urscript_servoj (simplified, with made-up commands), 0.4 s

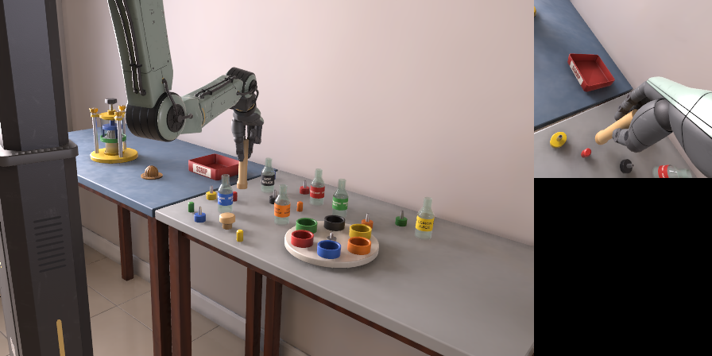R joints -27 4 97 11 -65 -16, 522 290 137, 0 1 -100, 74 68 1, 16, tips 20 40 148, 31 73 149, 8 76 149, -13 50 68. Torso joints 825. Base. Camera -277 -937 561, 56 77 -32, 82 -58 4
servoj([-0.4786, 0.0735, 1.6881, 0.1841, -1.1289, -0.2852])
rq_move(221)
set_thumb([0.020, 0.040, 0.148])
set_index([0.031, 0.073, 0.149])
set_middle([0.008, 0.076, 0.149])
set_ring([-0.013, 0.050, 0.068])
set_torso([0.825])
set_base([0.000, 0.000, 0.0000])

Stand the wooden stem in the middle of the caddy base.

servoj([-0.1586, 0.0855, 1.7360, 0.4597, -1.3437, -0.7642])
rq_move(253)
set_thumb([0.023, 0.064, 0.139])
set_index([0.029, 0.061, 0.145])
set_middle([0.007, 0.063, 0.144])
set_ring([-0.013, 0.051, 0.068])
set_base([0.000, 0.000, 0.0005])
